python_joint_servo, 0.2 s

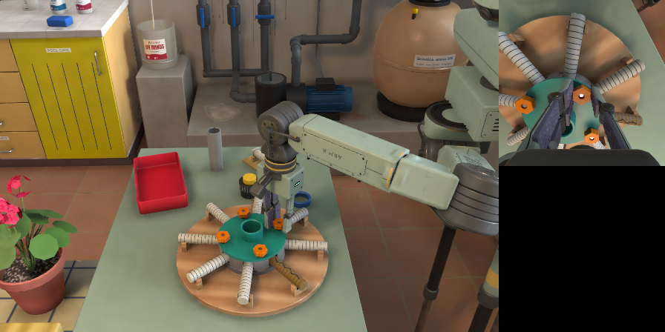R joints -82 110 77 117 66 92 -89, 611 135 89, 0 0 -100, -78 62 0, 26. Torso joints 607. Base. Camera 626 929 775, 5 -83 -56, -100 -4 -2
arm.servo_j([-1.433, 1.919, 1.340, 2.036, 1.157, 1.612, -1.553])
arm.gripper.move(0.026)
torso.move(0.607)
base.move(0.000, 0.000, 0.000)

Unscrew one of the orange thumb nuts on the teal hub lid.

arm.servo_j([-1.431, 1.917, 1.344, 2.034, 1.160, 1.610, -2.069])
arm.gripper.move(0.023)
torso.move(0.609)
